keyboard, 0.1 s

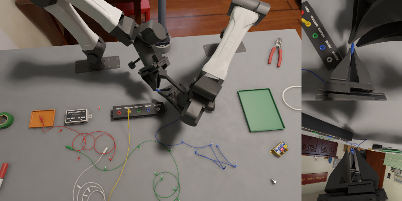R 27 650 358, 48 56 -68, 62 33 71, 19. L 48 654 339, -54 78 32, 57 5 82, 7. Camera 713, 1 91 42, 100 -1 0

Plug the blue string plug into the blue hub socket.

R> a3 r2 w4 L> x7
